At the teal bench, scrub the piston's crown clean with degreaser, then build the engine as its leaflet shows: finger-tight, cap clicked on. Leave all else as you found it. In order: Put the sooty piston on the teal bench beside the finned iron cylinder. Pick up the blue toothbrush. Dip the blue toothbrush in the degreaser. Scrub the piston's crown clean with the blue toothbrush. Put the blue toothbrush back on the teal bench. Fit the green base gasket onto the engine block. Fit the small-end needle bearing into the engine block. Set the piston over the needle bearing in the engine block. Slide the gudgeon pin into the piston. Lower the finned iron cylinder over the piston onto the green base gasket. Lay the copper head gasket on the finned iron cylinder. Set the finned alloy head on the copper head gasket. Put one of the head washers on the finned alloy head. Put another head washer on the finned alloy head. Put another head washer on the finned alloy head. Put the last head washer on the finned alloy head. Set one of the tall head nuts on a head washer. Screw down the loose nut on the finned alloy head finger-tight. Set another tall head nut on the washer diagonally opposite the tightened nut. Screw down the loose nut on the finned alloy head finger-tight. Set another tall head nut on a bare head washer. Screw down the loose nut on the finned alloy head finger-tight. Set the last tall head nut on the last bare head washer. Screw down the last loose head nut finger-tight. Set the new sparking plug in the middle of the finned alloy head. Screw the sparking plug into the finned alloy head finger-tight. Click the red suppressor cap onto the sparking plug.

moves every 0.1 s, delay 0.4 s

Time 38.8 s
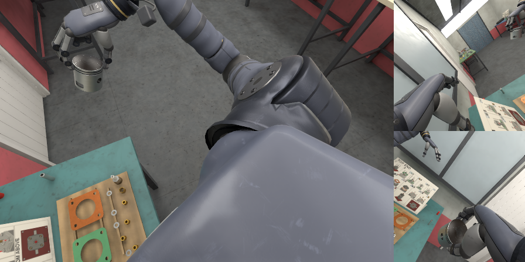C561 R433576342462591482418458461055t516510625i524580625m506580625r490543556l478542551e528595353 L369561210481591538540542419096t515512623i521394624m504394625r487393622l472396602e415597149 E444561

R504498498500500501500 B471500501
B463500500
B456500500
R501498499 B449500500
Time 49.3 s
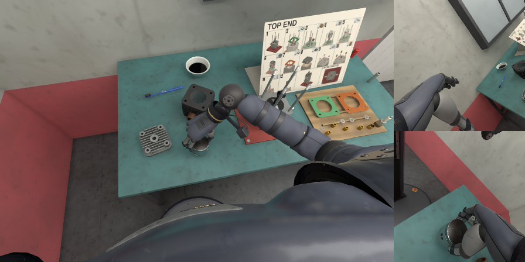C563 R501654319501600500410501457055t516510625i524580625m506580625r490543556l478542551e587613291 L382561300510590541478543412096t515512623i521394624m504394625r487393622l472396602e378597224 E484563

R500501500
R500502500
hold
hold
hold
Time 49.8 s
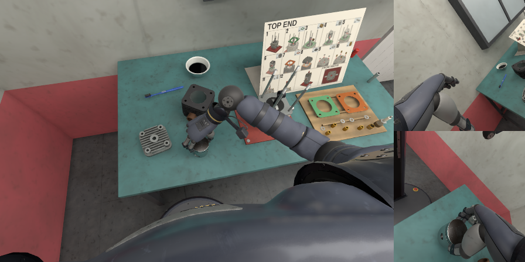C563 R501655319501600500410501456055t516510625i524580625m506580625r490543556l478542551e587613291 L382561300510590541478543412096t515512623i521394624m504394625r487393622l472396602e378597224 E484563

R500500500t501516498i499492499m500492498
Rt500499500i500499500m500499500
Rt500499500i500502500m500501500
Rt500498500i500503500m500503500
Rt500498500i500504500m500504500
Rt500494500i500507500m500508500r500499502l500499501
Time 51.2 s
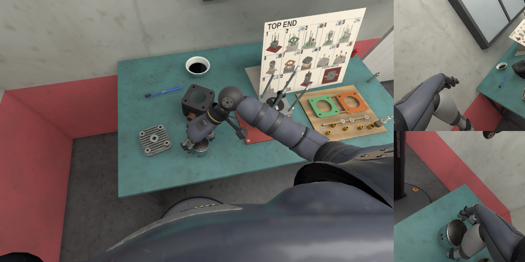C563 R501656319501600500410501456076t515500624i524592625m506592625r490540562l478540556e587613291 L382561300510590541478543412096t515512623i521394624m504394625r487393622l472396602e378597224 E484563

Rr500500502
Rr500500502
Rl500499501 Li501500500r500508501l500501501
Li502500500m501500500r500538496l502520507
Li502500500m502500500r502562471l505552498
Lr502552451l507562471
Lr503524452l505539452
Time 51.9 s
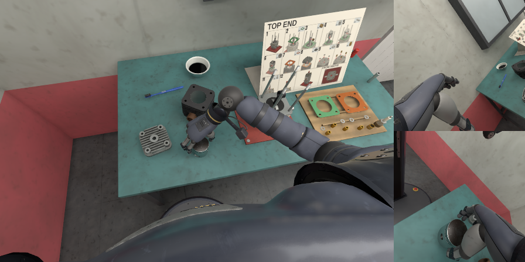C563 R501656319501600500410501456076t515501624i524592625m506592625r490540566l479540559e587613291 L382561300510590541478543412096t515512623i521394624m504394625r487393622l472396602e378597224 E484563

Ll502512464
Ll500499484
hold
R500497500 L506507509499499500500t500492501i500511501m500508500r500500499l500499497
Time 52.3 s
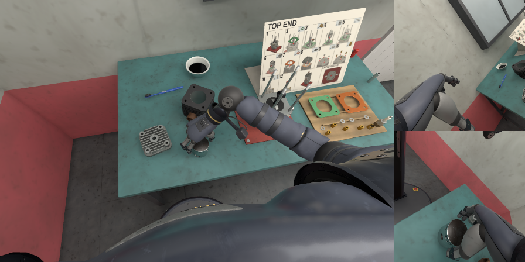C563 R501656319501600500410501456076t515501624i524592625m506592625r490540566l478539560e587613291 L382561300510590541478543412096t515512623i523394624m506394625r490459583l478459588e378597224 E484563

R500491500 L516519526498497500500t500488501i500515501m500512500
R502480501500501502500 L524528539497495500500t500487501i501513500m500512500
R506467502498502505500 L527531543496495500500t500488500i501511500m500512500
R510455502496504509500e516492497 L528531543496495500500t500487500i500512500m500512500e506507518
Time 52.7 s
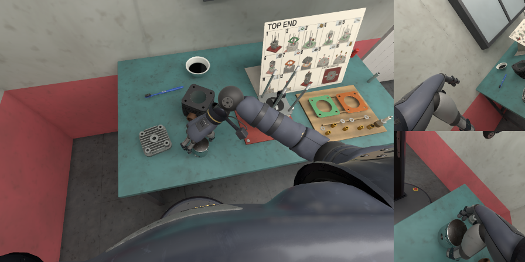C563 R501656319501600500410501456076t515501624i524592625m506592625r490540566l478539560e587613291 L382561301510591541478543412096t515512623i523395624m506394625r490460567l478461561e378597224 E484563

R515447503494506514500 L527531543497495500500t500488500i500512500m500512500e509509524
R518444503493508518500 L527531543497495500500t500488500i500512500m500512500e512511527
R519442504493508519500 L528532542497494500500t500490500i500512500m500512500
R517448504493507517500 L529532541497494500500t500491500i500510500m500512500
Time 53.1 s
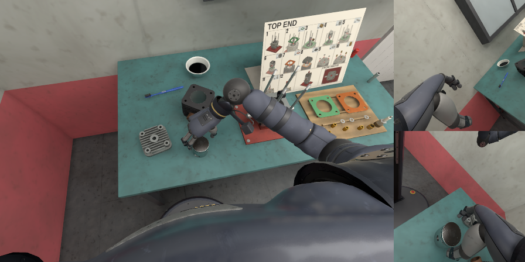C563 R503645320495600499409495458076t515501624i524592625m506592625r490540566l478539560e589611292 L392573316508593536484537409068t515495624i524414625m506411625r490460566l478461560e379599227 E484563

R514458503494506514500 L529533539496494500500t500491500m500507500
R509472502496504509500 L530535536495493500500t500495500i500503500m500505500
R503487501 L532537533494491499500t500496500m500503500
R500497500499500501500 L534538531494491499500t500498499i500502499m500502499
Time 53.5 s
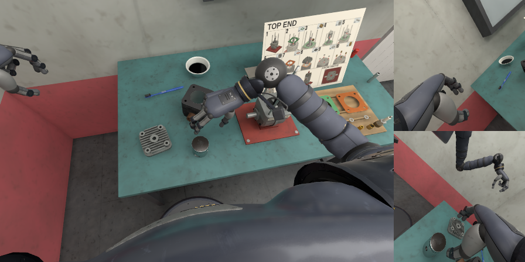C563 R509621321470595492410469469076t515501624i524592625m506592625r490540566l478539560e599606287 L403587334505595532491532406038t515481624i524430626m506426625r490460566l478461560e384603238 E484563

L535538530494491500500t501488497i499506498m500506498r500500498l501500498
L535539529494491500500t500496500i500502500m500502500r499500500l501500500
L535539529494490500500t501491498i499504499m500504499r500500498l500500499
L535539529493490500500t499505501i500496501m500497501r500500501l500500501
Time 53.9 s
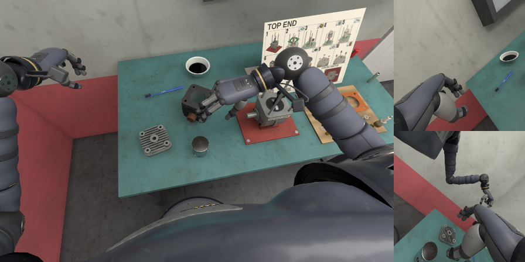C563 R511611322460591489413458475076t515501624i524592625m506592625r490540566l478539560e604604285 L416602349503597524502524403026t515474624i524434625m506433625r490460566l478461560e394608251 E484563

L535538529493491500500e527497527
L535538530494492500500e511486530
L532539530495492500500e509482531
L530540531496493500500e522487530
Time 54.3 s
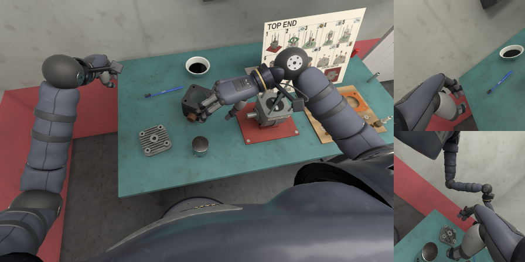C563 R511611322460591489413458475076t515501624i524592625m506592625r490540566l478539560e604604285 L431619361501599514516514402013t516466623i523439624m506437624r490460565l479460559e408612262 E484563

L530539532497495500500e534490527
L530538532497496500500
L529537531498497500500e536480529
L525535527499497499500e528474529
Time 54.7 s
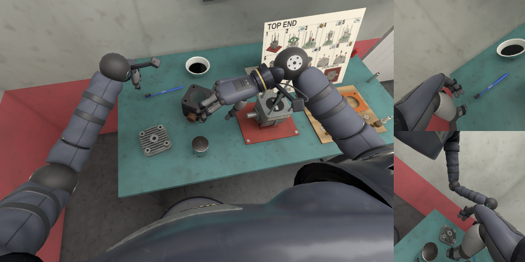C563 R511611322460591489413458475076t515501624i524592625m506592625r490540566l478539560e604604285 L445635373500600505527505404023t515472624i523434625m506434625r490460566l479461560e416608275 E484563

L516530520499498499500e522474525
L509522512500498500500e518481517
L503511506
hold
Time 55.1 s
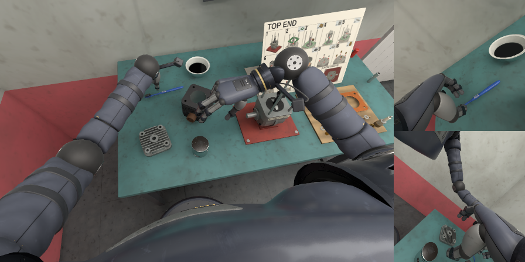C563 R511611322459591489413458475076t515501624i524592625m506592625r490540566l478539560e604604285 L458652387499600500532501405023t515472624i523434625m506434625r490460566l479461560e431602287 E484563

hold
hold
hold
hold
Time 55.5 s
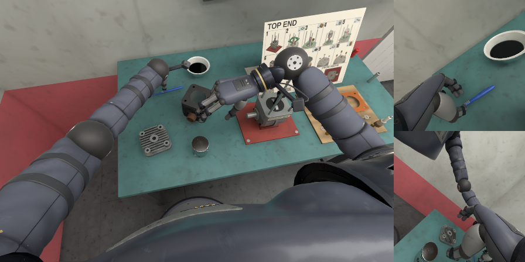C563 R511611321459591489413458475076t515501624i524592625m506592625r490540566l478539560e604604285 L461659391499600500534500406023t515472624i523434625m506434625r490460566l479461560e439593295 E484563

L500505499
R500500500 L500510500500500499500
L500515500e506494504
L500516500e507493506
L500514500e509494504
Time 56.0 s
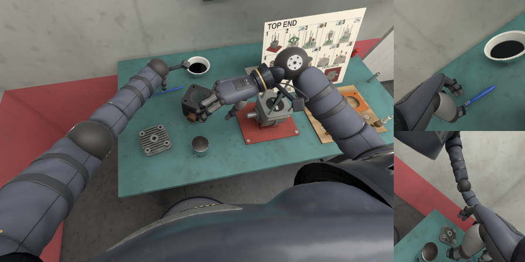C563 R511611322459591489413458475076t515501624i524592625m506592625r490540566l478539560e604604285 L461659391500600500534500406023t515472624i523434625m506434625r490460566l479461560e439593295 E484563

L501511500e510496503
L500507500e508496503
L500505500e506497502
Le503498502
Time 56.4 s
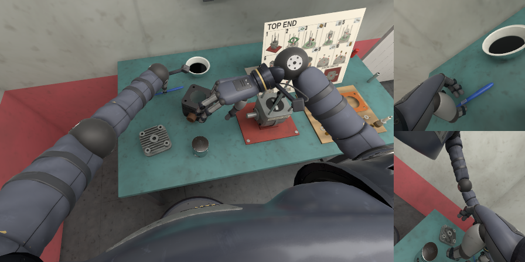C563 R511611322459591489413458475076t515501624i524592625m506592625r490540566l478539560e604604285 L461665391500600500534500406023t515472624i523434625m506434625r490460566l479461560e442592296 E484563

hold
Li501500500m501500500
hold
Lt501499500
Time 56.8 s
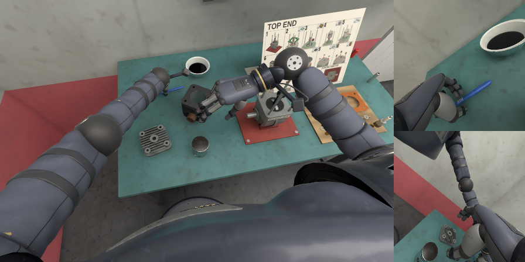C563 R511611322459591489413458475076t515501624i524592625m506592625r490540566l478539560e604604285 L461669391501600500534500406023t515473624i523434625m506434625r490460566l479461560e445590297 E484563

hold
Lt501495499i499502499m500502499r500500499l500500499
Lt501490498i499504499m499505499r500500497l500500497
Lt501489497i499505499m499505498l501500497
Lt501492498r500500497
L500500500i500503499m500502499r500500497l501499498
Li500503500m500502500l500500498
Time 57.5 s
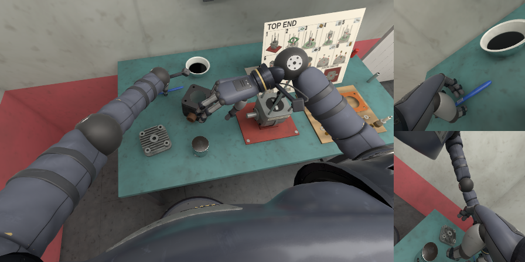C563 R511611322459591489413458475076t515501624i524592625m506592625r490540566l478539560e604604285 L461669392501600500534500406023t515472624i524435625m507434625r490460566l479461559e445590297 E484563

Lt500497500r500500497l500500498
Lt500496499m500502500r500500497l500500498
Lt500495499i500503499m500503499l500499498
Lr500499498l500499498
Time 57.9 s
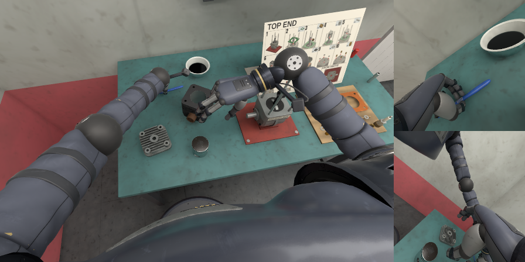C563 R511611322459591489413458475076t515501624i524592625m506592625r490540566l478539560e604604285 L461669391501600500534500406010t516463622i523439624m506439623r490460562l479460556e446590297 E484563

Lt500495499m500503499l500499498
Li499503499r500499498
Lt501494498r499499499l500499499
hold
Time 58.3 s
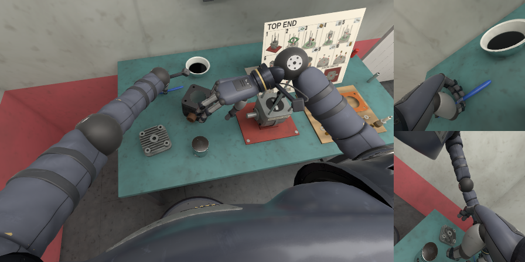C563 R511611322459591489413458475076t515501624i524592625m506592625r490540566l478539560e604604285 L461669391501600500534500406009t515463622i524440624m506440624r490460558l479459553e446590297 E484563

Lm500503499r500498499
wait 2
R500492503504500506500t500505500i500495500m500495500 L500494500
R500483506509500513500t500512500i500488500m500488500 L500486500500500499500e480499501
R501474509513500520500t500512500i500488500m500488500 L501474497498499495500e466494502
R500467512517500525500t500511500i500488500m500488500 L502464493495499489500e457489503
R500464514519500528500t500510500i500488500m500488500 L505457487491498480500e453486500
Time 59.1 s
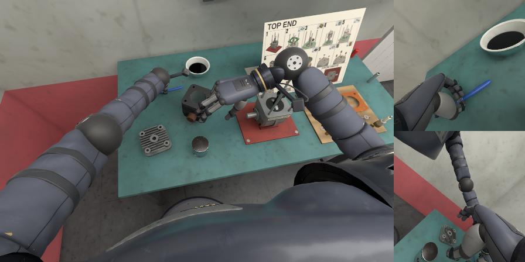C563 R511610322459590489413457475076t515501624i524592625m506592625r490540566l478539560e604604285 L461669391501600500534500406008t516463623i523440624m506440624r490457556l478458551e446590297 E484563

R499465515519500528500t500509500i500489500m500488500 L508452482488497472500e455490494
R498467516518500527500t500509500i499494500m500495500 L509448479487497468500e461495491
R496470515517500525500t500503499i499497499m500497499 L509448479487498466500e468498490
R489482511512500517500t501517496i499490498m500490497r500500498l501500498 L510449480487498466500
